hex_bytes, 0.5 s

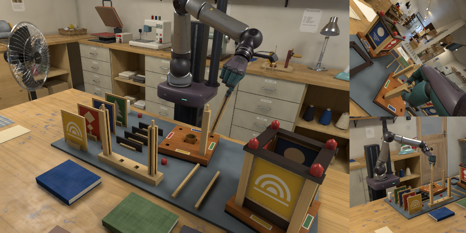R 206 281 787, -31 94 -13, -35 -24 -91, 7, tips 15 30 124, 16 60 125, 7 44 63, -10 42 56, -22 42 51. Base. Camera 493, 2 44 90, 100 -5 0

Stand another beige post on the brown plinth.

8397BF8377E17F57F6FFF800800800800800800800800800800800800800800800800800800
